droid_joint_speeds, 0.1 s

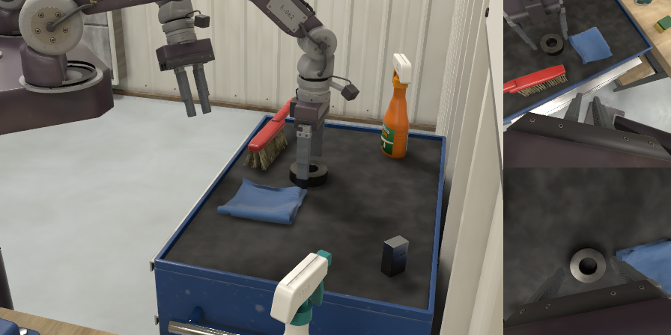R joints 15 67 67 0 47 32, 524 -316 40, -1 0 -100, -73 -68 0, 103. L joints -39 38 113 60 21 -101, 344 -146 132, 3 -42 -91, -100 -8 0, 25. Torso joints 861. Camera -131 -1294 626, 41 79 -46, 89 -47 0

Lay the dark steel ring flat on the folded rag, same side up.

[0.01, 0.16, -0.08, 0.00, -0.08, -0.01, 0.10, 0.00, 0.00, 0.01, 0.02, 0.00, -0.02, 0.77, 0.000]
